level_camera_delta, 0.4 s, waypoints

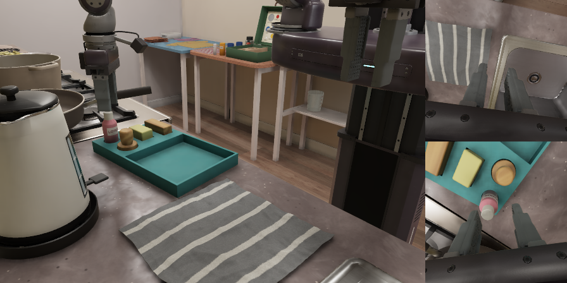R -242 231 744, -2 100 1, 1 1 -100, 46. L 184 88 400, 1 100 0, 64 0 -77, 28. Base. Camera 1276, 0 41 91, 100 0 0

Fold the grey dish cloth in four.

R565497354498472510482 L472584539500499501500 B500500500
